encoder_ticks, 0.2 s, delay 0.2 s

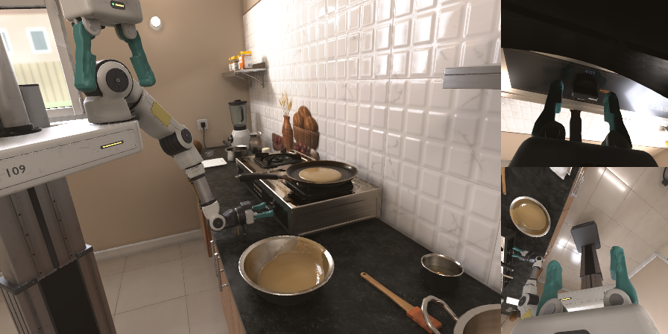R joints 47 49 92 96 131 -88 -132, 454 -87 554, 0 0 -100, 0 -100 0, 72. L joints 83 131 25 51 -51 -78 165, 330 531 66, 68 73 0, -73 68 0, 60. Torso joints 953. Camera 772 -334 543, -47 83 -30, 88 47 -8
2584,2610,3090,3138,3534,1052,550,72,2990,3535,2338,2623,1468,1164,3925,60,953

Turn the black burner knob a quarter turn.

2584,2610,3090,3138,3533,1052,549,72,3060,3517,2266,2751,1455,1071,3882,61,953
